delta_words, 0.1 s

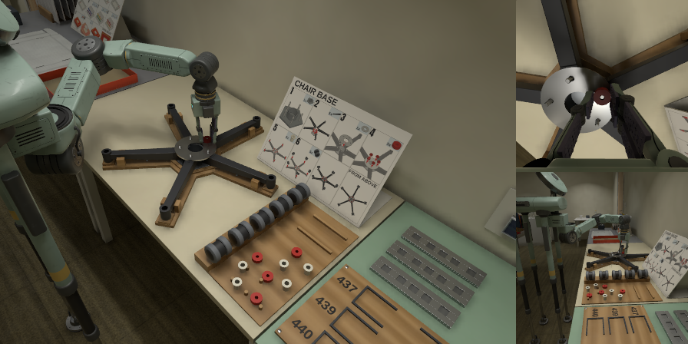R -128 746 1026, 0 100 0, 96 0 29, 26. Base. Camera 828, 4 66 75, 100 -6 0

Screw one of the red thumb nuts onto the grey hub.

R right 0 cw 29 close 10 B500500500
